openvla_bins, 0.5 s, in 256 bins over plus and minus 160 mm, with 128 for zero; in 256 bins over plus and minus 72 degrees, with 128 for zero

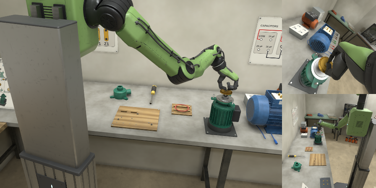R 435 -16 1250, -2 89 46, 99 9 -13, 1, tips 17 34 106, 19 56 108, 7 45 74, -10 41 66. Base. Camera 767, 2 -89 -46

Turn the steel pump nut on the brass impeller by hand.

128 128 128 128 128 128 3 118 129 128 135 125 128 128 128 128 128 128 128 128 128 128
